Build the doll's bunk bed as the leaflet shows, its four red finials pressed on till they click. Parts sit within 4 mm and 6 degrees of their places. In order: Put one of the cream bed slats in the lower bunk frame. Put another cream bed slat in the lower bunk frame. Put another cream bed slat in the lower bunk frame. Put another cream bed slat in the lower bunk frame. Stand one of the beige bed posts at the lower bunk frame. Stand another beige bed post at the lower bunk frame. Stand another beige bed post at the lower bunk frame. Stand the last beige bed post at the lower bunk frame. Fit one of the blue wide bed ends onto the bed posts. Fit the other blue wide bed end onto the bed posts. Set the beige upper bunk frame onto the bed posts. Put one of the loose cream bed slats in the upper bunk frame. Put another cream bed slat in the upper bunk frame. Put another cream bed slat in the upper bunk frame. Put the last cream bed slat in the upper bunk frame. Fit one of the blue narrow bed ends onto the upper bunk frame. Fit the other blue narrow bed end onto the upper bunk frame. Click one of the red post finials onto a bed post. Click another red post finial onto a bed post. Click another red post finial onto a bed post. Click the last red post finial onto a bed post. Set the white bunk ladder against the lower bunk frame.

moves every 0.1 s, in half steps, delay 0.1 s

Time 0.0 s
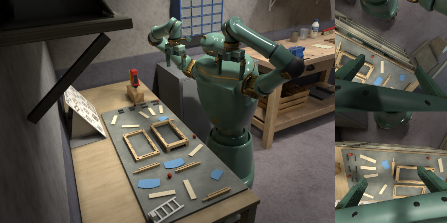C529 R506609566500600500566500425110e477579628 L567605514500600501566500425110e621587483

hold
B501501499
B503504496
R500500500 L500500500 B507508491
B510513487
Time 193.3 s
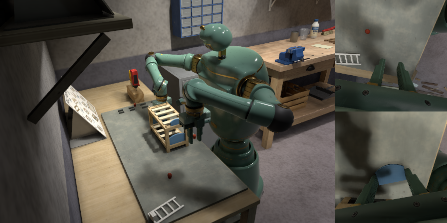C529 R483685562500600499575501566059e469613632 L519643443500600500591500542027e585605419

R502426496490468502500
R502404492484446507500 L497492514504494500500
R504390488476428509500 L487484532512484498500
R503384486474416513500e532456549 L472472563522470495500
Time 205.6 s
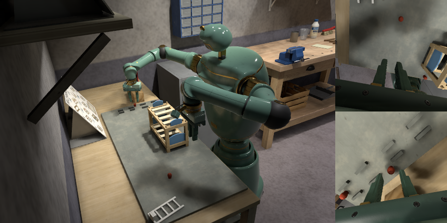C529 R434676610500600500400500510035e486610660 L518643447500600501458499591019e583603419

hold
hold
R500500500500500500495
R502512498
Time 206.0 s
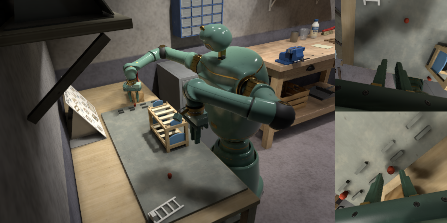C529 R434676610500600500400500510035e486610660 L520643443500600500458500591019e586603419

R502524496
R502528498
R500526500
R500518500
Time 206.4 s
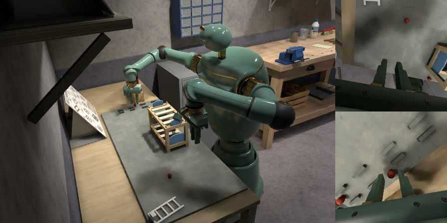C529 R434681610500600500400500510030e485611659 L520643443500600500458500591019e586603419

R502510500
R502504500
hold
hold
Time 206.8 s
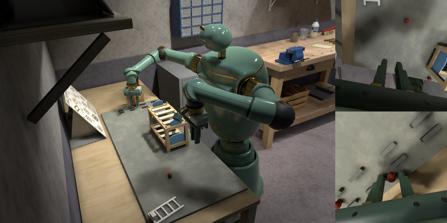C529 R434684610500600500400500510030e485612659 L520643443500600500458500591019e585603419

R500498500500500500470
hold
hold
hold
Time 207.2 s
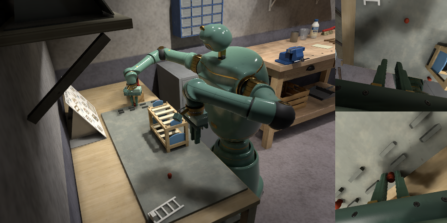C529 R434684610500600500400500510017e485612659 L520643443500600500458500591019e585603419

R502498500
R502488500
R502474498
R506452490500502500500e502480500
R509432478500506500500e500472496
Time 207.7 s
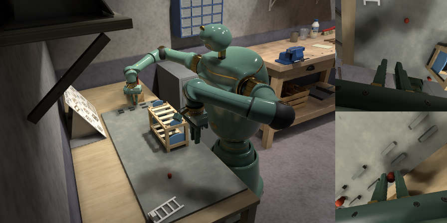C529 R434680609500600500401500510017e485611659 L520643443500600500458500591019e585603419

R517416463502512500500e496468492 L502500500
R522408453502514500500e493466484
R524404447500516500500e489464478
R524404445500516500500e489458474
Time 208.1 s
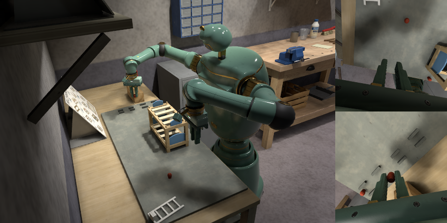C529 R438661601500600501402499519017e485605657 L520643443500600500458500591019e586603419

R526406447500516500500e491454472
R528410443500516498500
R532430433500516498500
R535452421498516500500
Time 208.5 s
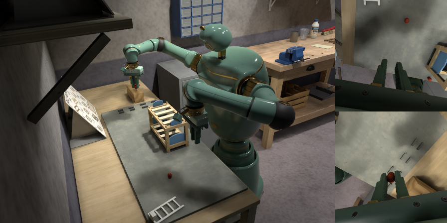C529 R444641588500600501405500531017e482595651 L520643443500600500458500591019e585603419

R541476410498516500500
R544494400500516500500
R546502396500516500500
R546506394498516500500
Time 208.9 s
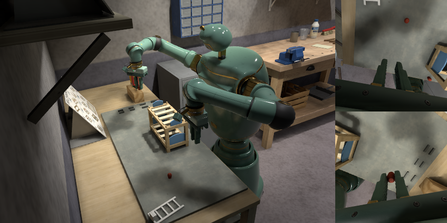C529 R453637568500600502410499543017e477589638 L520643443500600500458500591019e586603419

R546510396496514500500
R546516398496514500500
R542522404498514500500
R537526415498514500500
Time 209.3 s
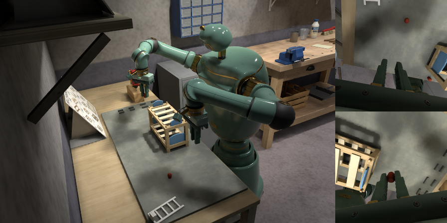C529 R463640545500600501415499553017e471588620 L520643443500600500458500591019e585603419

R526524445498510502500
R513518471
R506510490
hold
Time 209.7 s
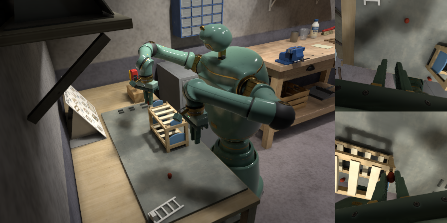C529 R468644534499600501419499558017e469590607 L520643443500600500458500591019e585603419

hold
hold
R498502502498500498500
R498504502498500494500
R498506502498500494500
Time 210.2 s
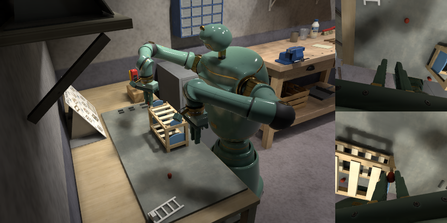C529 R468645534500600500418500558017e468591608 L520643443500600500458500591019e586603419

R500508502
R502508502
R502508500
R500508500
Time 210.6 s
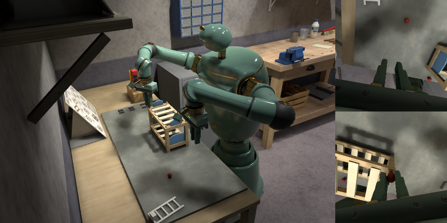C529 R468647535503600499419503558017e468593608 L520643443500600500458500591019e586603419

R500508500e500500500
R502508502e502494500
R502508502
R500508500
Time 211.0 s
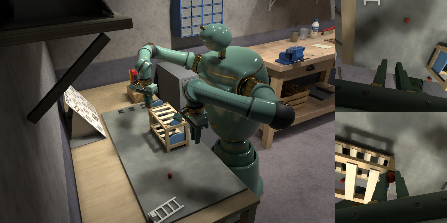C529 R468649535503600499419503558017e468593608 L520643443500600500458500591019e586603419

R500510500
R500512502
R500500502
hold
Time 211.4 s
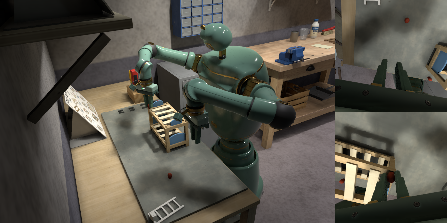C529 R468649535502600499418503558017e468593608 L520643443500600500458500591019e586603419

R500500500
hold
hold
hold
R500500500500500500516 L500500500500500500516
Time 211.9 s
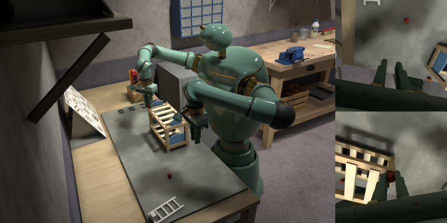C529 R468649535502600499418503558017e468593608 L520643443500600500458500591019e586603419

hold
hold
R502498502 L502498502
R502492502 L494506500
R500480502 L482520499
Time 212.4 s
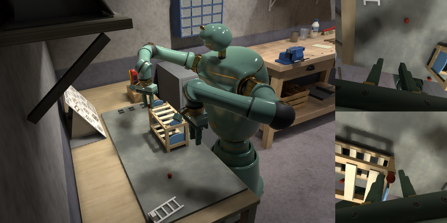C529 R468649535503600499418503558033e468593608 L520643443500600500458500591035e586603419

R496466512 L464542495
R493454534 L444564494
R486456567 L430578493
R480466595502500502500 L426582493
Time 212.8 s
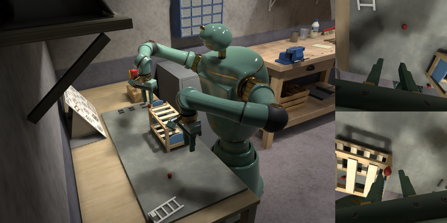C529 R467642538502600499418502558033e469589612 L512652442501600500458500591035e579606419

R474478613 L428584493500500502500
R474492619 L434580492
R474506619 L450566494
R474518617502500502500 L470544497
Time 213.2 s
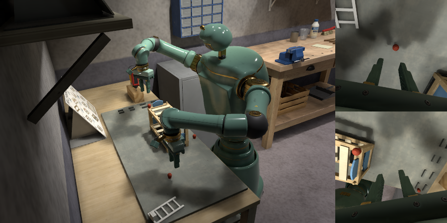C529 R461637561501600499418501558033e475589633 L496671440501600500458500591035e565614422

R480524599 L486524499
R487522571
R492514542
R497506518 L502500500
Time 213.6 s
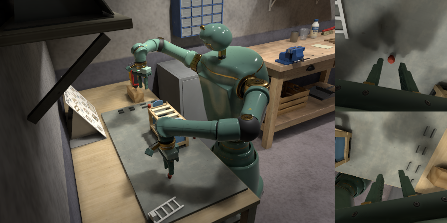C529 R456641582500600499418501558033e482595650 L492677440500600500458500591035e561617424

hold
hold
hold
L500514502
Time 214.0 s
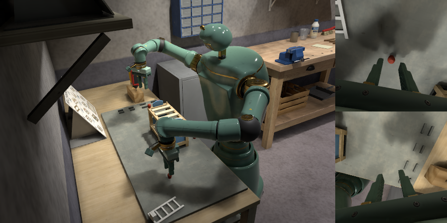C529 R456642584500600500418500558033e483596652 L492677440500600500458500591035e562617424

L500528502
L502532500
L502528500
L500520500
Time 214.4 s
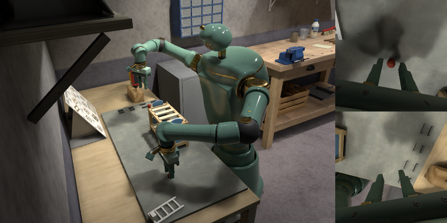C529 R456642584500600500418500558033e483596652 L492683440500600500458500591035e561620424

L500512500
hold
hold
hold
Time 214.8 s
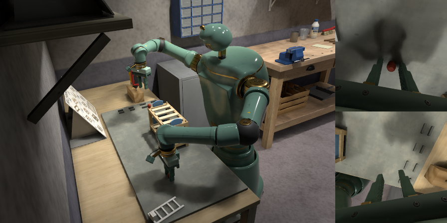C529 R456642584500600500418500558033e483596652 L492686440500600500458500591035e561621424

hold
L500500502500500500465
hold
hold
L502498500
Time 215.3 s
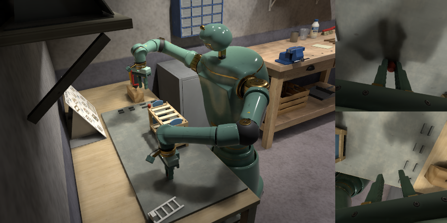C529 R456642584500600500418500558033e483596652 L492686440500600500458500591017e561621424

L502496500
L502488500
L500474502
L500448508
L501426516
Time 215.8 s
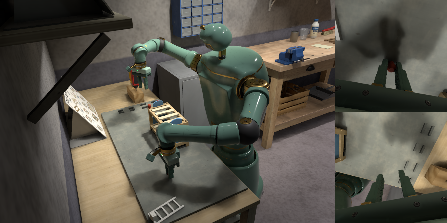C529 R456642584500600500418500558033e483596652 L492683440500600500458500591017e561620424

L501408528
L501398536
L501394540
L500394544
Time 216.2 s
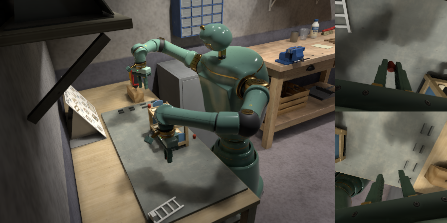C529 R456642584500600500418500558033e483596652 L492664445500600500458500591017e561611424

L498410554
L499434570
L497464590
L496488604
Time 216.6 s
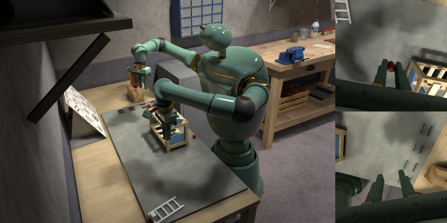C529 R456642584500600500418500558033e483596652 L491644457500600500458500591017e556600429

L496500604
L497506594
L500510564
L501510532502500502500
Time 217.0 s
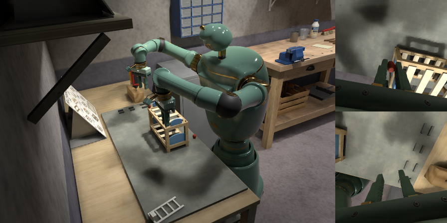C529 R456642584500600500418500558033e483596652 L490644480500600499458501591017e545600436

L500506512
L500502504
hold
hold
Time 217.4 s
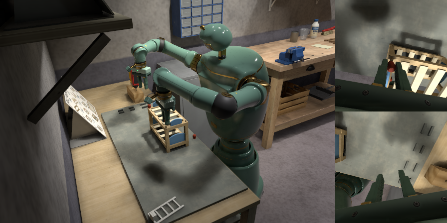C529 R456642584500600500418500558033e483596652 L490645484500600500458500591017e543601437

hold
L500502498504500500500
L500504500508500500500
L498506500508500502500
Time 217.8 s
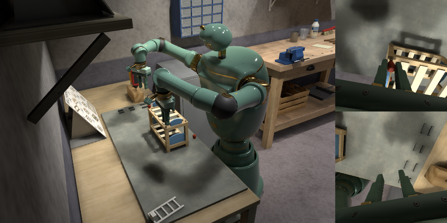C529 R456642584500600500418500558033e483596652 L490646484500600502458498591017e544601437

L498506500508500502500
L500506500
L500506500
L502508500
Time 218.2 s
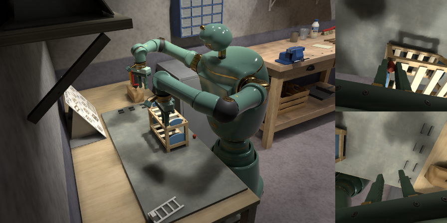C529 R456642584500600500418500558033e483596652 L489647484499600507458494591017e545604435

L502510500
L502508500
L502508500
L500508500
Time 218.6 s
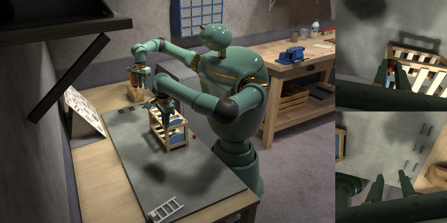C529 R456642584500600500418500558033e483596652 L489649484499600507458494591017e545605435

L500508500
L500508500
L502508500
L502508500
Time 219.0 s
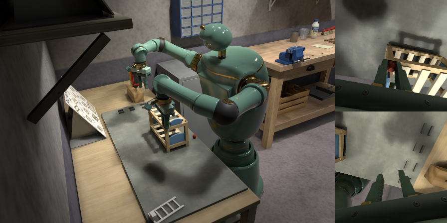C529 R456642585500600500418500558033e483596652 L489651484499600507458493591017e545606435

hold
L500500500500500500500
hold
hold
L502500500
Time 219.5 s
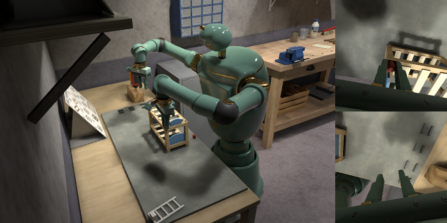C529 R456642584500600500418500558033e483596652 L489651484499600507458493591017e545606435

hold
hold
R502498500500500500505 L502500500500500498515
L502500500500500498507
R500500500500500500497
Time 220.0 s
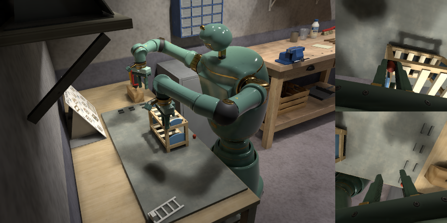C529 R456642584500600500418500558038e483596652 L489651484499600507458493591031e545606435

hold
R502500502 L500498500
R506508512500490500500 L500486500
R513520524500478500500 L502472498
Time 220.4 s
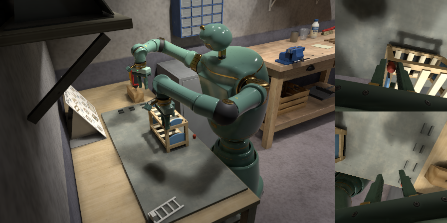C529 R456642585500600500418500557035e483596652 L489650484499600507458494591024e545606435

R522538543500462500500 L514454487498500500500
R530554559500448500500 L525444469
R539562569500440500500 L544452442496500500500
R539564571500438500500 L561474418
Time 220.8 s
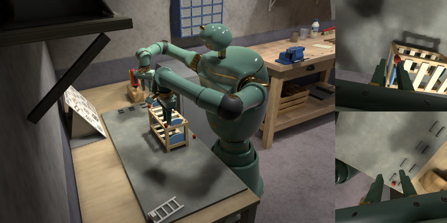C529 R461653595500600500404500527035e488602660 L493640479499600506458494591024e548601433

R539564571500436500500 L571490405496502498500
R537564571502436500500 L574498401494500498500
R535564567502442500500 L572508401494500498500
R532560559502450500500 L570518403494500496500
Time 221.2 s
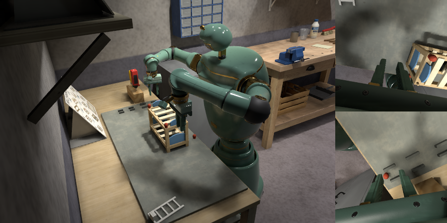C529 R469667611500600500402500479035e503616673 L508638458499600502458497591024e567599424

R521544539502468500500 L555520426
R509528520502484500500 L538520451496500498500
R502514508 L519514473
L506504492
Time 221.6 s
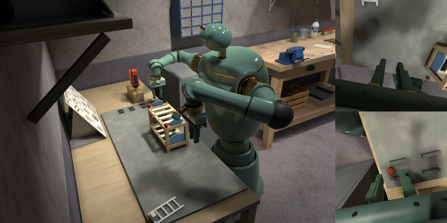C529 R472676618500600500409500459035e514624678 L519643444500600500459500591024e584602419

R500498500500500500500
R500498500
R500500500
R500512500
